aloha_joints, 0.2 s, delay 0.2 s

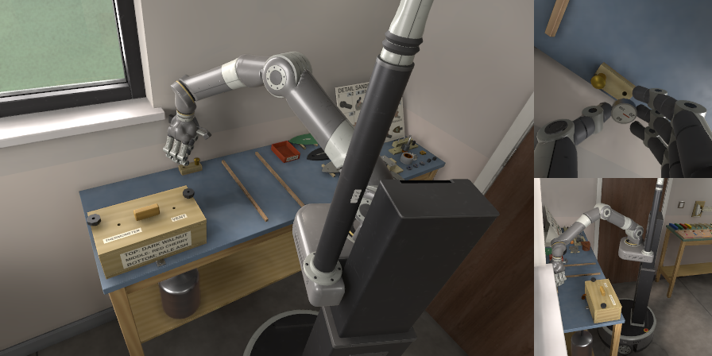R joints -41 52 8 69 -24 59 -114, 571 513 85, 10 9 -99, -84 54 -4, 33, tips 0 -28 175, 30 22 177, 0 29 179, -30 23 177. Torso joints 819. Base. Camera -500 416 866, 75 -17 -63, -13 -99 11
[-0.711, 0.915, 0.137, 1.210, -0.424, 1.035, -1.984, 0.22, 0.000, -0.028, 0.175, 0.030, 0.022, 0.177, 0.000, 0.029, 0.179, -0.030, 0.023, 0.177, 0.819, 0.000, 0.000, 0.000]

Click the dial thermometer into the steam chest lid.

[-0.759, 0.868, 0.130, 1.271, -0.419, 1.018, -1.927, 0.12, 0.000, -0.023, 0.174, 0.030, 0.022, 0.177, 0.000, 0.021, 0.177, -0.030, 0.023, 0.177, 0.820, 0.000, 0.000, 0.000]
